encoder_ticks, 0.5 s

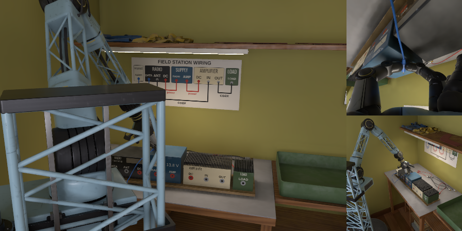R joints -1 34 -38 123 -6 9 -29, 553 -397 148, 10 -47 -88, 99 13 5, 3, tips 0 -15 157, 30 126 155, 0 11 160, -30 126 156. Torso joints 537. Base. Camera -719 98 636, 88 -40 -24, -41 -91 1
2032,2440,1616,3445,1975,2156,1723,3,0,-15,157,30,126,155,0,11,160,-30,126,156,537,0,0,2048

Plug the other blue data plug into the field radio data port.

2063,2354,1662,3473,1957,2159,1676,0,0,3,145,30,126,155,0,-18,138,-30,127,156,537,0,0,2048
